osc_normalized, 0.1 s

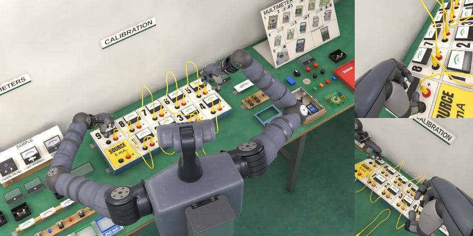R 469 -246 372, -8 20 -98, 93 38 0, 14, tips 17 27 106, 18 67 108, 6 43 74, -10 40 66, -21 39 60. L 646 154 89, -13 -20 -97, -82 57 0, 12, tips 18 -28 107, 18 -66 108, 6 -44 72, -10 -40 64, -22 -40 57. Base. Camera -811 283 1894, 60 -18 -78, -36 -93 -6

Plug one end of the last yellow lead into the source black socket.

[0.000, 0.000, 0.000, 0.000, 0.000, 0.000, 0.72, 0.000, 0.000, 0.000, 0.000, 0.000, 0.000, 0.000, 0.000, 0.000, 0.000, 0.000, 0.000, 0.000, 0.000, 0.000, 0.020, 0.032, 0.122, 0.000, 0.000, 0.000, 0.75, 0.000, 0.000, 0.000, 0.000, 0.000, 0.000, -0.001, 0.000, 0.010, 0.000, 0.002, 0.008, 0.000, 0.000, 0.000, 0.000, 0.000, 0.000]
